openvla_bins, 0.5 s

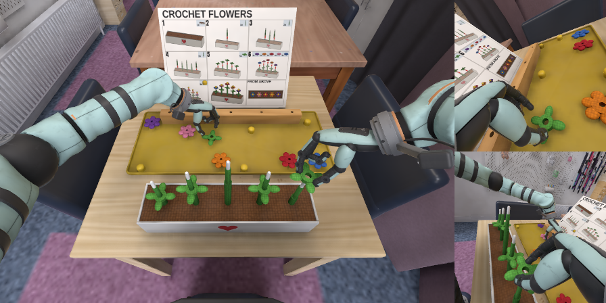R 146 40 369, -37 80 47, -72 -57 39, 12, tips 14 22 105, 12 56 105, 6 37 56. L -55 -70 639, 17 74 66, -78 51 -37, 22, tips 13 -15 104, 13 -63 105, 5 -37 62. Base. Head 0 40. Camera 1253, 0 -58 -81

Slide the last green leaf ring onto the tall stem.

128 142 146 128 128 128 0 128 128 128 128 128 128 128 128 128 132 143 142 127 129 127 72 128 128 128 128 129 128 128 128 128 128 128 128 128 128
